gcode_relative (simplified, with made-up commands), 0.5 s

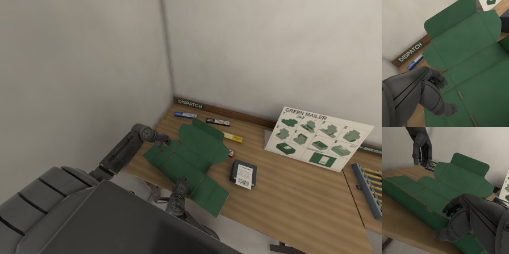R 279 181 55, 17 36 -92, 98 -10 15, 39, tips 13 13 105, 17 65 105, 3 65 105, -11 66 102, -23 68 92. L 419 321 121, -21 -17 -96, -97 17 18, 46, tips 13 -10 104, 18 -68 105, 3 -69 105, -10 -69 102, -23 -71 92. Base. Head 24 49. Camera 123 33 758, 59 26 -76, 40 -92 0

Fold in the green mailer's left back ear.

T1 G91 G1 X-12.2 Y-8.2 Z35.0 A0.2 B-0.4 C0.2 S40.1
